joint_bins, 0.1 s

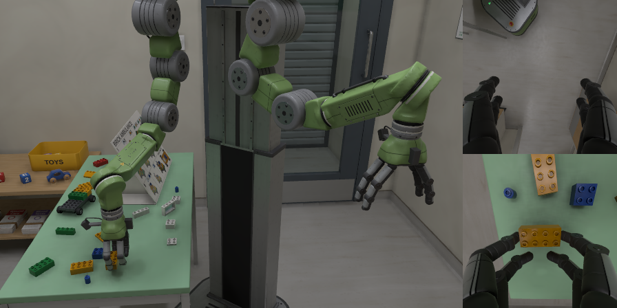R joints -10 -20 36 60 154 90 -54, 388 -141 764, 1 1 -100, -79 -61 -1, 58, tips 18 -36 146, 18 38 147, -18 19 144, -18 -20 144. L joints 75 -27 84 61 73 -162 -51, 179 556 1081, 0 0 -100, -65 76 0, 126, tips 18 74 147, 18 -74 147, -18 -74 147, -18 74 147. Torso joints 847. Base. Camera 1001 642 1507, -78 -49 -40, -53 85 0

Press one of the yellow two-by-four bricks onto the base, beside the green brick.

144 125 131 132 126 132 130 88 128 128 128 128 128 128 128 128 128 128 128 128 128 128 128 128 128 128 128 255 128 128 128 128 128 128 128 128 128 128 128 128 128 128 128 128
